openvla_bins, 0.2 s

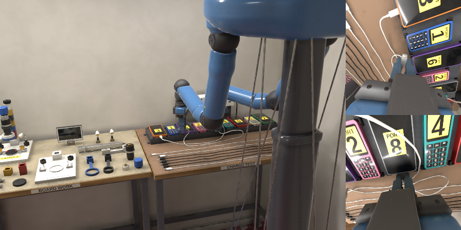R 241 75 1950, 3 94 34, 97 -11 22, 11. L 51 67 1888, 3 94 34, 24 -33 91, 15. Base. Camera 1608, -3 -94 -34

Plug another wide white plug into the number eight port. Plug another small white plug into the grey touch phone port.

129 129 124 127 126 127 0 128 128 128 128 128 128 0 128 128 128
